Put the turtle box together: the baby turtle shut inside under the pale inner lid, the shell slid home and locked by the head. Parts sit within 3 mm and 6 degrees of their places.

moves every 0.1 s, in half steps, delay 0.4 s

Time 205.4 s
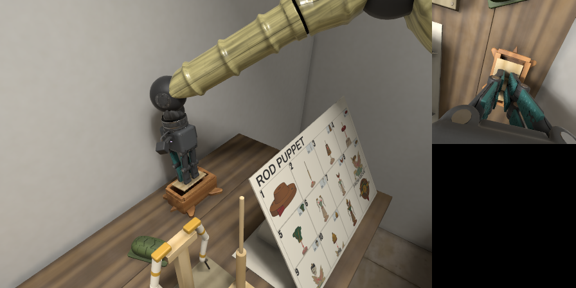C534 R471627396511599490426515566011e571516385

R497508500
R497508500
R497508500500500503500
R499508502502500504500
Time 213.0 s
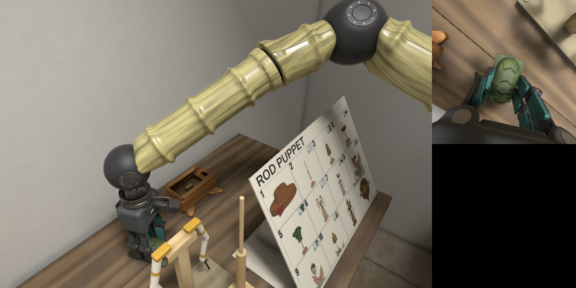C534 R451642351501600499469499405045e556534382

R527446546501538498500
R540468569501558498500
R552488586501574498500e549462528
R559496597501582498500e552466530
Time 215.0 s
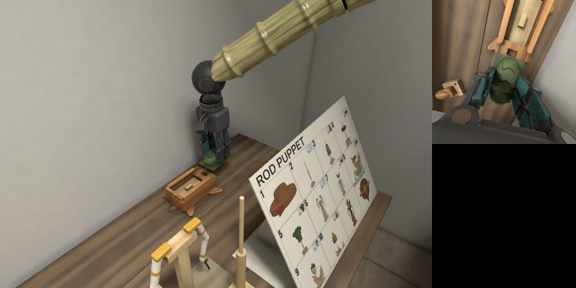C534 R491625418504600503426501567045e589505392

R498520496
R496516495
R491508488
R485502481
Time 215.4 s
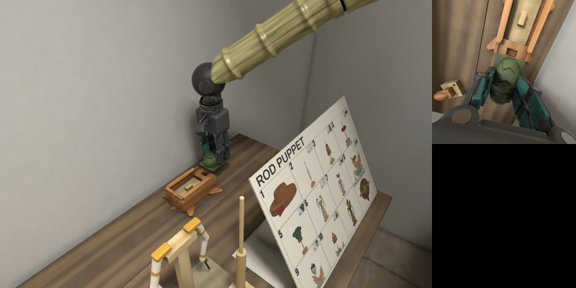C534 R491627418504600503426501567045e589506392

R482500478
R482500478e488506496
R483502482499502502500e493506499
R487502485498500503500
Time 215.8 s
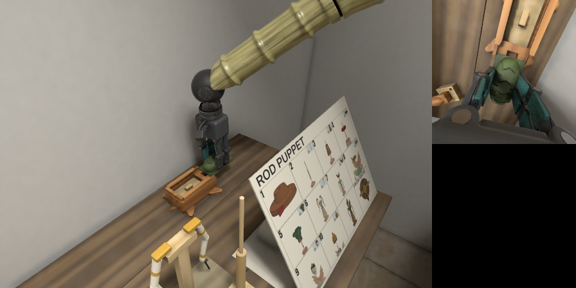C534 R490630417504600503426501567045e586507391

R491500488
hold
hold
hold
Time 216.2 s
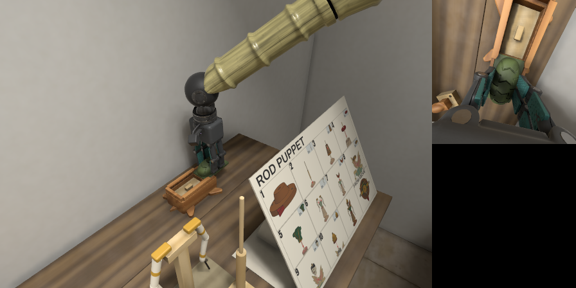C534 R486630413503600503426500568045e584508390

R500500500500500500513
hold
hold
hold
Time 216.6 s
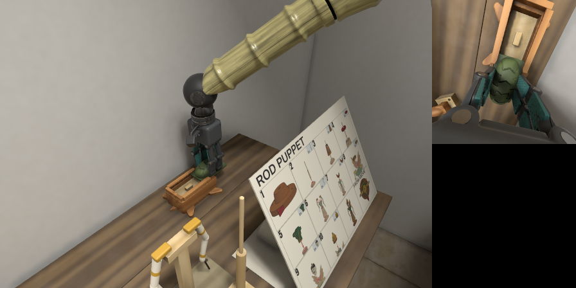C534 R485630411503600502426500567045e583508389

R505498504
R510498510
R520500523499500502500
R533500539496502502500
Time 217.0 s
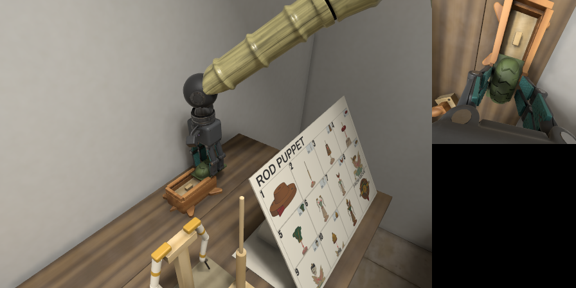C534 R485630411503600502426500567058e583508389

R544498547e545502537
R546498551499500502500
R538500542499500502500
R526500528497500500500
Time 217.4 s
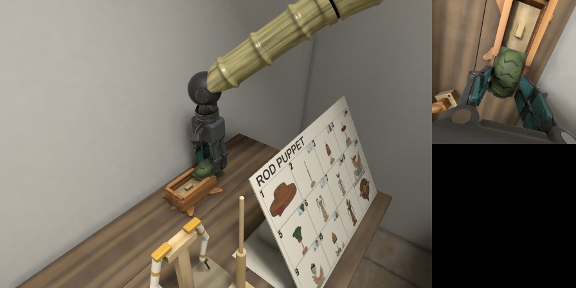C534 R489631415502600502426501567058e585508391

R515500514
hold
R500498500
R498498499500500500462
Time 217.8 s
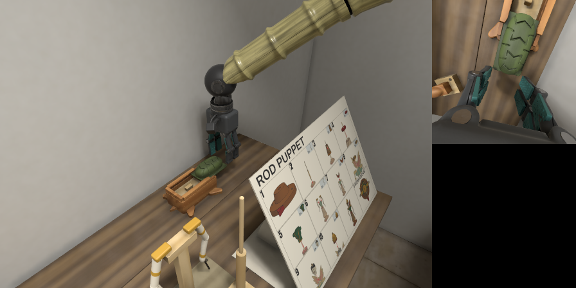C534 R498630425501600499427501568058e595508398

hold
hold
hold
hold
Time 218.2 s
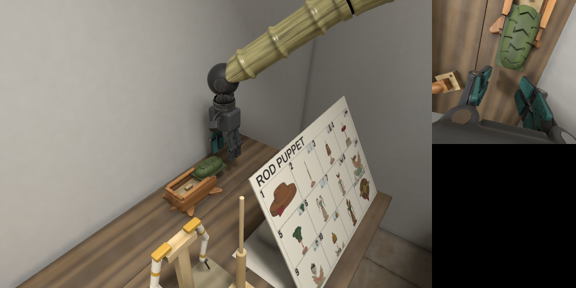C534 R499630426501600499426501568058e596508399

R493500492
R485500483
R475500473
R470500464e477502484
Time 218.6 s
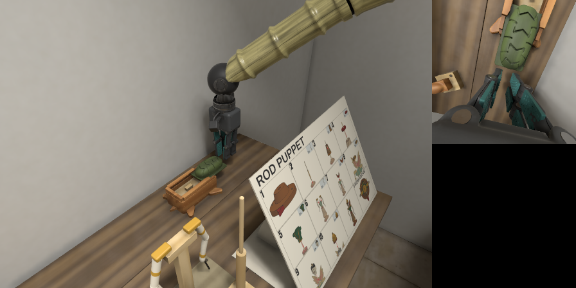C534 R499630426501600499426501568020e596508399

R467500461e477504484
R465498463e473502482
R465498463e472500481
R469498466e475502483
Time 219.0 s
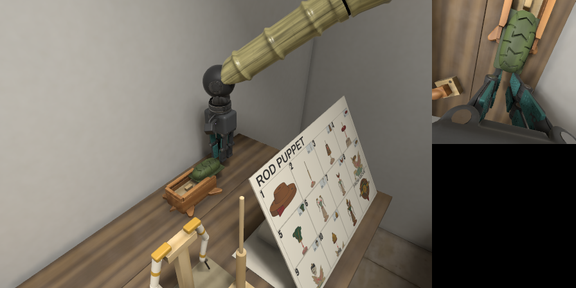C534 R495630422501600499426501568020e594508397

R476500472e481502485
R485500481e487502490
R488500486e491502493
R489500489e492502494
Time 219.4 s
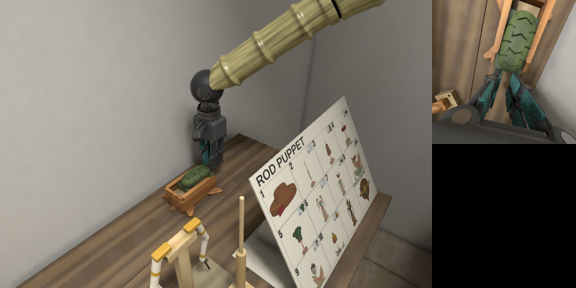C534 R487630414501600499426501568020e588509393

R493502492e495500496
Re499500502
hold
hold
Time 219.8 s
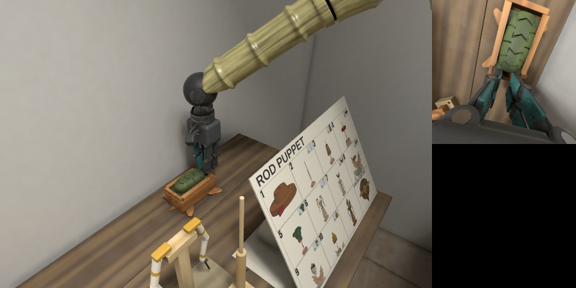C534 R484630410501600499427501568020e584509391

R500488500
R501474498
R506460499500504500500
R514456501500508500526
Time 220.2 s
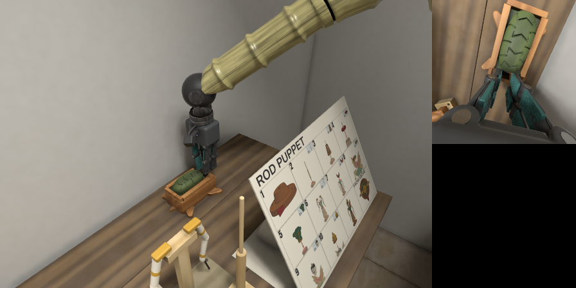C534 R483630409501600499427501568020e583509391

R538468504500520500500e535468494
R562488505500534500500e543462493
R587496509500548500500e553452488
R605498511501558498500e560442481
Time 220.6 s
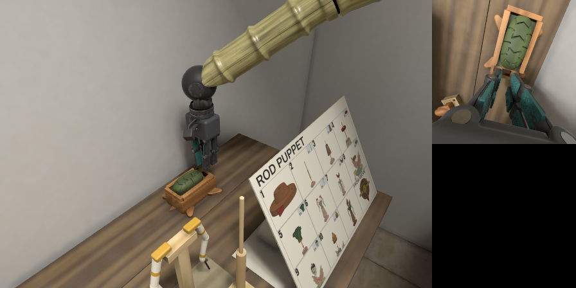C534 R484624409501600499428501569020e585506390

R615498511501562498500e562442475
R617498509500564500500e555442464
R612500509498562499500e532438439
R605498508500558497500e505440415
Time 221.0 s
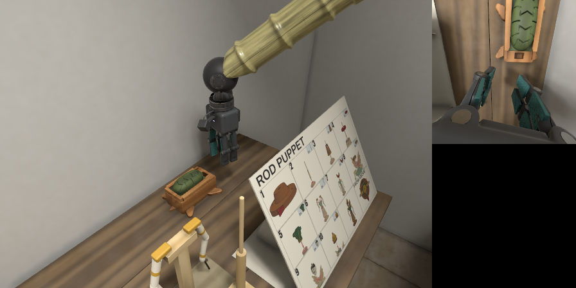C534 R500621411500600499451501587046e595497387

R586500506501548498500e488454415
R565502507501536498500e478470430
R538510507500522497500e474488455
R516516502500510497500e474500478
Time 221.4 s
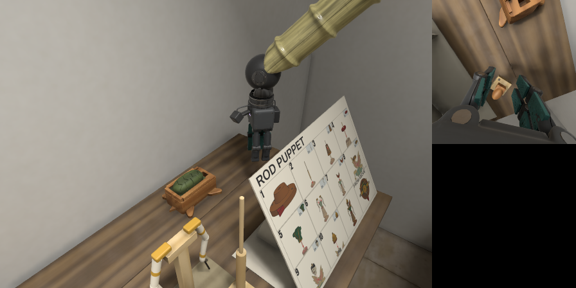C534 R525622413500600499497501600046e606484379

R504512501
hold
R500500497
hold
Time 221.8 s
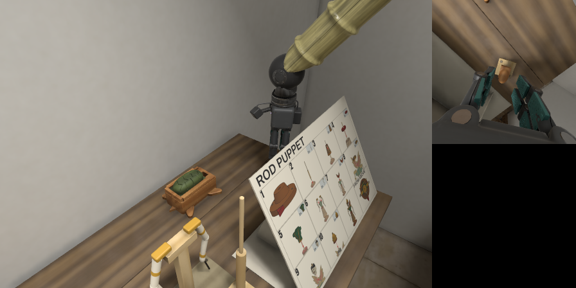C534 R537623414500600499521501598046e603477365

R498500499
hold
hold
hold
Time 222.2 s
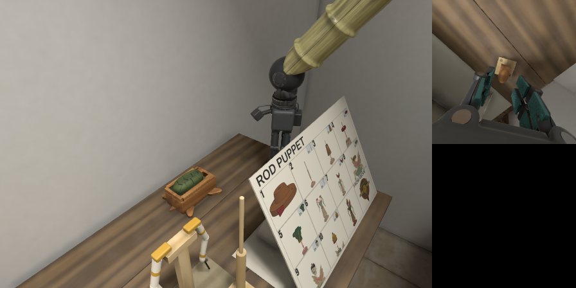C534 R537624414501600499521501598046e601477364

hold
R498508499
R498520499e478508493
R500536500e463514492
R500546500
R500544500
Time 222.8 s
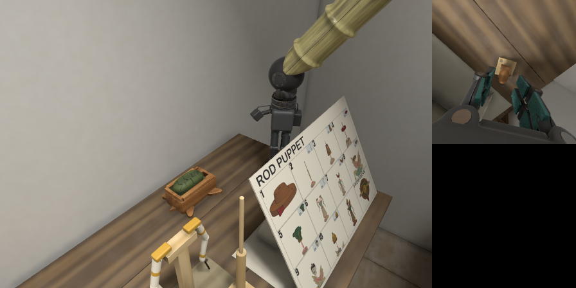C534 R537624414501600499521501598046e601477364

R500536500
R501526498
R501518498502500501500
R500508500
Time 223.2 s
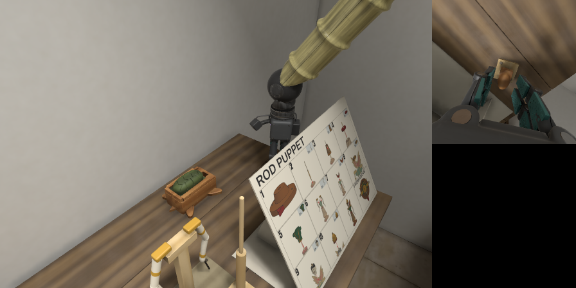C534 R537633414501600499521501598046e595481364

R500502500
hold
R500500500500500500460
R500500500500500500460
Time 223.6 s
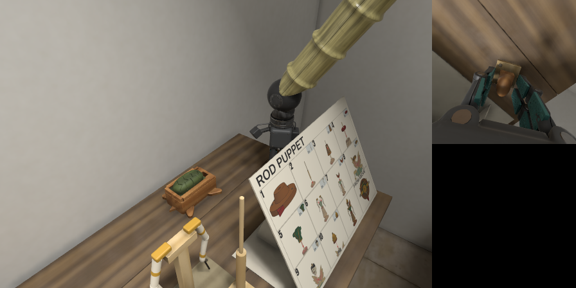C534 R537638414500600499521501598046e592484366

R500500500500500500460
R500498500500500500470
hold
hold
R500500497
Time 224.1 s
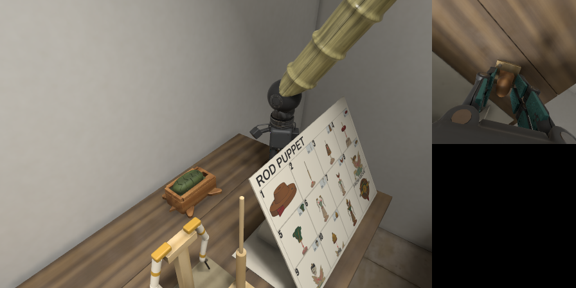C534 R537638414500600499521501598030e591484366

hold
hold
hold
hold
hold
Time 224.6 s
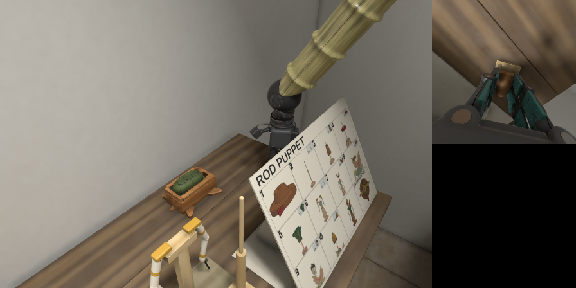C534 R537638414500600499521501598028e591484366

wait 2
R501486498
R501466498
R500438500e530472478
R496420499500498500500e539466472
R481416498500490500500e534470473
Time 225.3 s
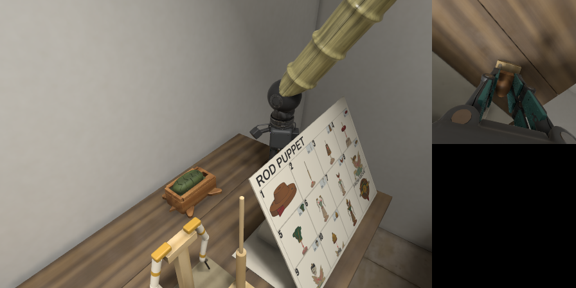C534 R537638414500600499521501598028e591484366

R460426497498478499500e519482485
R428454495500460497500e497504508
R399480493500446500500
R382496489500436500500
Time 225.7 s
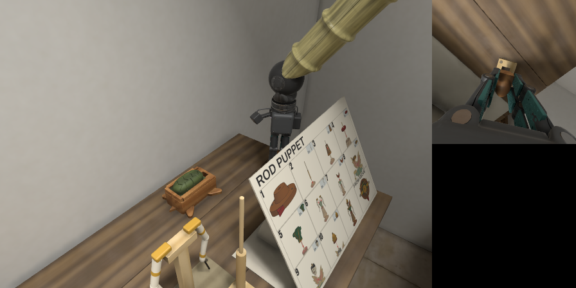C534 R536624414500600499519501598028e597478361

R373500488499430502500
R373500488499430502500e452554546
R381502491500434503500e454556543
R401504491500444503500e457552533
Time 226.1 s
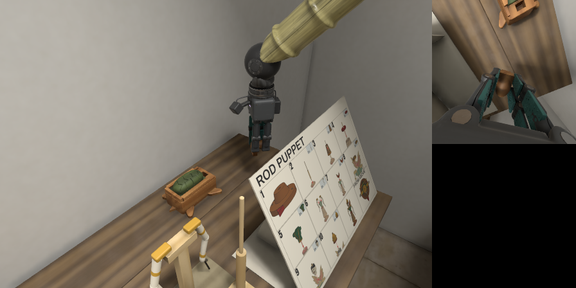C534 R519615413501600499486501599028e597478362

R423506491500458503500
R454512494500474503500
R481520498499488502500
R496516499
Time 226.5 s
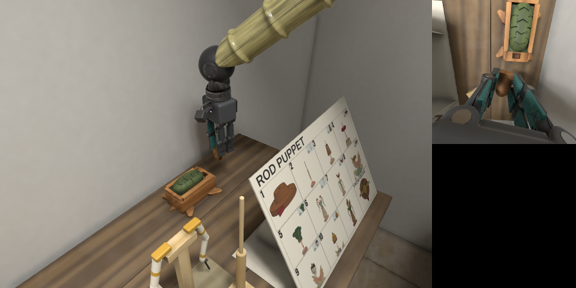C534 R492615411501600499439501579028e586490370

hold
hold
R498510499
R500524500
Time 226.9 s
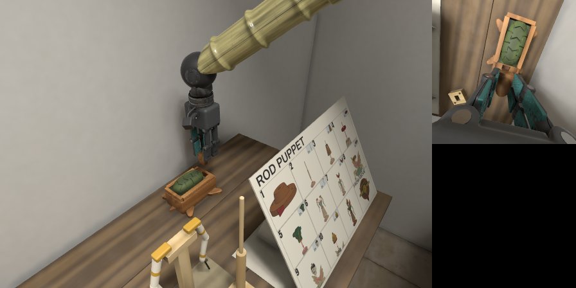C534 R484618410501600499427501568028e580497374

R500534500
R500536497
R500530497
R500522500
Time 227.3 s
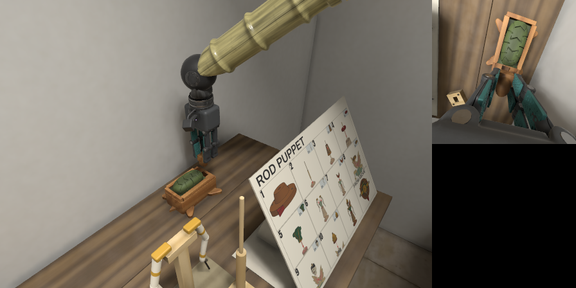C534 R484620410501600499427501568028e579498374

R501518498e495508506
R501518498e495508506
R501520498e495508504
R500516500e494508501
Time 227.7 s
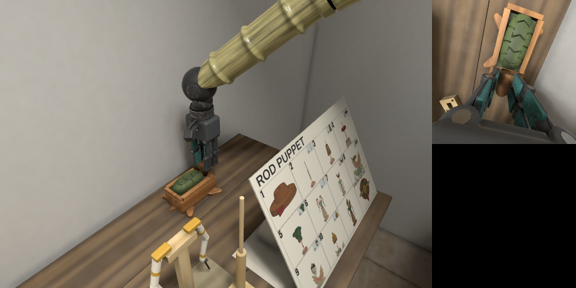C534 R484627409501600499427501568028e577501375

R500506500e497504500
hold
hold
hold
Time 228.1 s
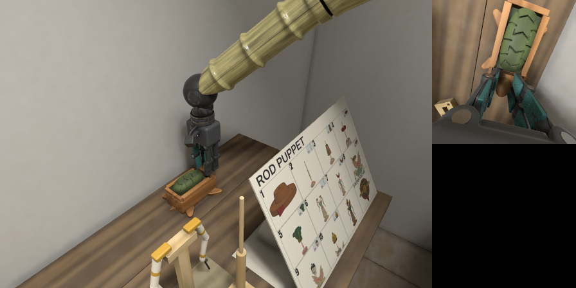C534 R484631409501600499427501568028e575503376

R500500500501500498516
hold
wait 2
R500498500
R500484500
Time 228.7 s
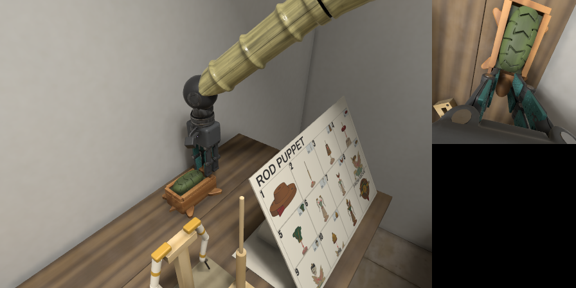C534 R484632410501600499427501568030e575503376

R500456500e516480495
R501426498e529468492
R501408498500500500540e531464486
R498402499500502500540e531464483
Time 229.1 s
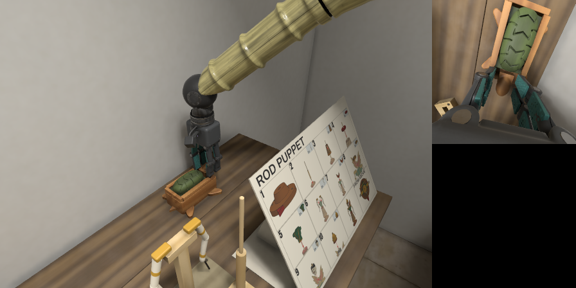C534 R484631409501600499427501568043e575503375

R497418500500502500540
R500444500500500500533
R500472500
R500490500
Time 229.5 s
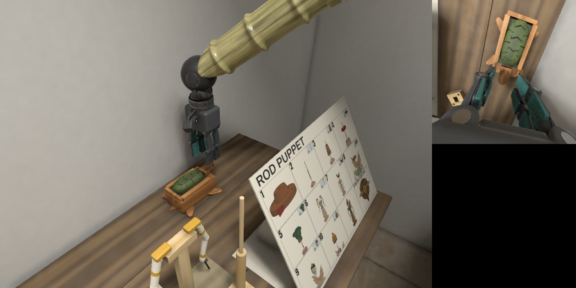C534 R484617409501600499427501568047e580497373

hold
hold
hold
hold
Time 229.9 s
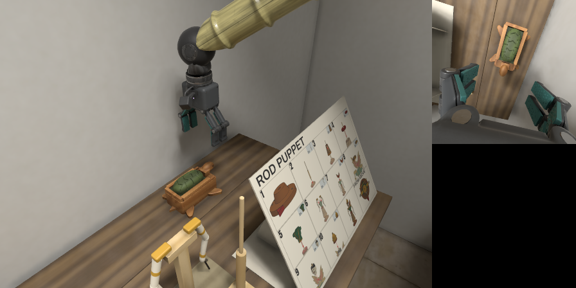C534 R484604409501600500427501568100e584492371

hold
hold
hold
hold
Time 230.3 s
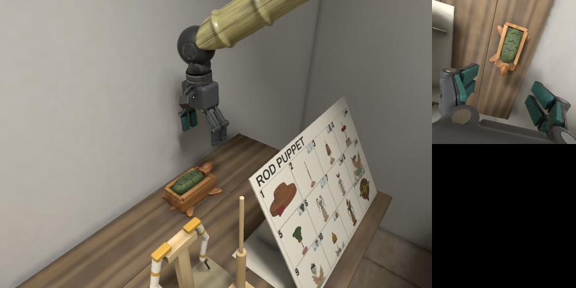C534 R484603410501600500427501568100e584492371

hold
hold
hold
hold
